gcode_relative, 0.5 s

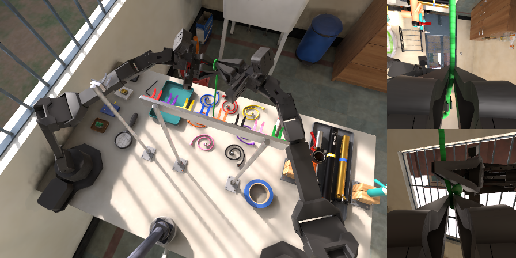R 489 1 445, 26 96 -4, -96 26 -2, 4. L 499 0 406, 34 -92 -19, 94 34 6, 3. Camera 110 -123 910, 33 20 -92, 43 -90 -5

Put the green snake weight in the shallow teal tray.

T1 G91 G1 X1.4 Y-0.9 Z-0.7 A0.0 B0.4 C-0.3 S22.7
T2 G91 G1 X0.7 Y-0.7 Z-2.2 A0.2 B0.0 C0.0 S0.3
